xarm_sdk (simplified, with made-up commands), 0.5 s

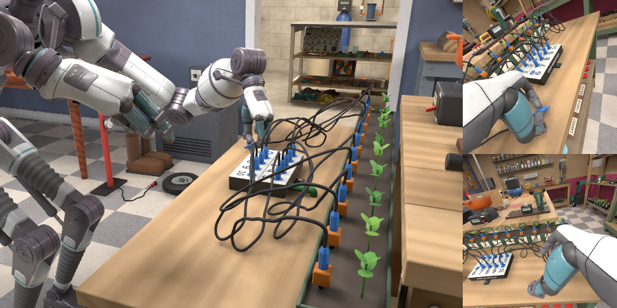R 702 -296 196, 17 62 -76, 97 -25 1, 50, tips 21 9 154, 21 106 155, 9 55 93. L 745 166 7, -6 -6 -100, -74 67 0, 1, tips 25 -41 134, 27 -68 136, 9 -56 78. Base. Camera 1084 -857 409, -35 86 -37, 93 37 0
right.set_servo_cartesian([702.1, -296.3, 195.9, 179.3, -40.3, 75.9])
right.set_gripper_position(360)
right.move_thumb(21.4, 9.4, 153.6)
right.move_index(21.4, 106.0, 154.8)
right.move_middle(8.6, 54.5, 92.9)
left.set_servo_cartesian([744.6, 166.5, 7.4, 179.9, -5.0, -132.0])
left.set_gripper_position(8)
left.move_thumb(24.8, -40.5, 133.9)
left.move_index(27.3, -68.1, 135.6)
left.move_middle(8.7, -56.1, 78.4)
base.move(0.0, 0.0, 0.0)

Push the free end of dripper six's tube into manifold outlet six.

right.set_gripper_position(357)
right.move_thumb(21.9, 9.0, 153.2)
right.move_middle(8.6, 54.6, 92.3)
left.set_servo_cartesian([743.8, 166.2, 13.2, 179.9, -5.0, -132.0])
left.set_gripper_position(59)
left.move_thumb(24.9, -36.0, 133.9)
left.move_index(26.7, -77.0, 135.6)
left.move_middle(8.7, -55.1, 85.4)
base.move(-0.1, 0.0, 0.0)
